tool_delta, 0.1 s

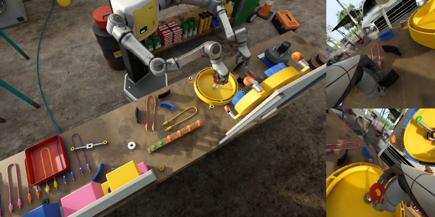R 379 886 659, 0 100 0, 68 0 -73, 50, tips 13 16 134, 26 82 136, 7 82 135, -11 47 60. L 606 984 881, 0 100 0, -66 0 75, 28, tips 15 -28 135, 25 -73 135, 7 -73 135, -11 -43 71. Base. Camera 1024, 0 90 44, 100 0 0

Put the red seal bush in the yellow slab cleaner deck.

R500501504498500500485t499514498i499494499m500493499r500500500 L501500499499499499491t501493500i500504500m500505500r500500499 B500500500
